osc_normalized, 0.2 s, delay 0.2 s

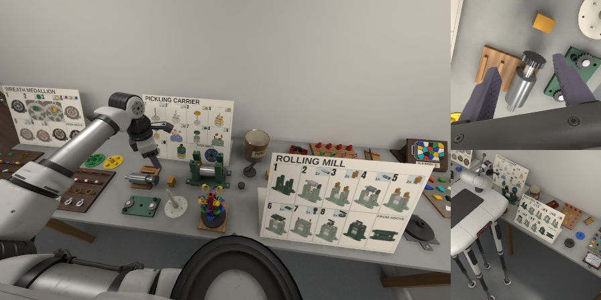R 577 327 1027, 1 0 -100, -79 -61 -1, 58. Base. Head 9 46. Camera 250 12 1458, 69 10 -72, 15 -99 0

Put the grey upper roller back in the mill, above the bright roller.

[-0.040, 0.124, -0.069, -0.003, 0.000, -0.207, -0.05, 0.000, 0.000, 0.000, 0.000, 0.000]
